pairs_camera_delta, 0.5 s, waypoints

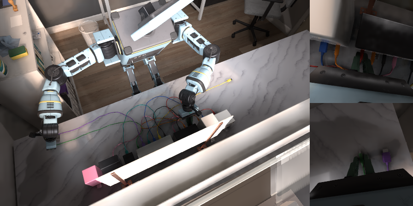R -621 256 1071, -41 57 72, -32 -82 47, 18. L 215 127 1112, 18 79 59, -91 36 -21, 10. Base. Camera 1069, 0 -50 -87

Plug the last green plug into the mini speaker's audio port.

R: position x=+0 y=+1 z=+2 grip=-18 | L: position x=+0 y=+0 z=+0 rotation rx=+0.0 ry=+0.0 rz=-0.1 grip=+13
